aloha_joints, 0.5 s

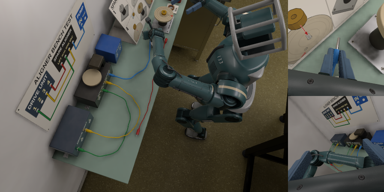R joints 79 31 -18 132 -108 83 59, 372 -64 398, 62 77 -13, 68 -62 -39, 110. L joints 105 6 -113 84 -91 32 28, 535 -140 41, 37 -56 -74, -84 -54 -1, 13. Torso joints 317. Base. Camera 312 725 1229, 10 -36 -93, -95 -30 2
[1.837, 0.103, -1.970, 1.465, -1.595, 0.556, 0.486, 0.12, 1.385, 0.538, -0.319, 2.298, -1.891, 1.447, 1.033, 1.00, 0.317, 0.000, 0.000, 0.000]

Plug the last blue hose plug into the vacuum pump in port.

[2.005, 0.213, -2.044, 1.632, -1.752, 0.640, 0.921, 0.00, 1.386, 0.537, -0.320, 2.297, -1.891, 1.447, 1.033, 1.00, 0.317, 0.000, 0.000, 0.000]
